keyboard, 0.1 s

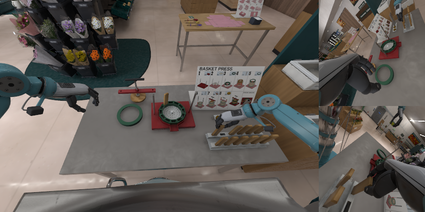R 330 558 288, -3 100 1, -99 -3 16, 13, tips 14 30 124, 24 66 126, 6 48 122. L -290 384 290, 0 100 0, -67 0 -74, 35, tips 15 -22 124, 24 -72 125, 7 -72 125. Base. Head -3 53. Camera 696, 0 80 60, 100 0 0

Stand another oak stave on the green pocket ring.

R> r10 e1 x13 thumb 1 0 0
